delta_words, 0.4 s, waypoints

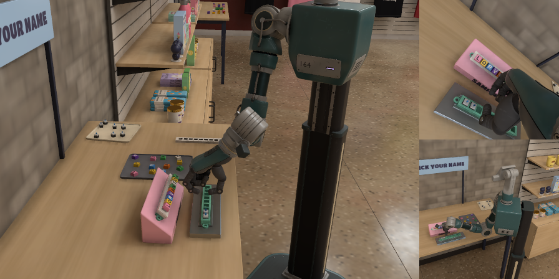R -4 599 986, -3 100 -3, -100 -3 3, 10, tips 18 29 106, 17 65 108, 7 44 74, -10 40 66, -21 39 59. Base. Camera 678, 1 41 91, 100 -2 0

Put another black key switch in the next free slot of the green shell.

R left 65 up 26 away 148 tipaway 1 cw 10 close 1t500500500i500500500m500500500r500500500l500500500 B500500500
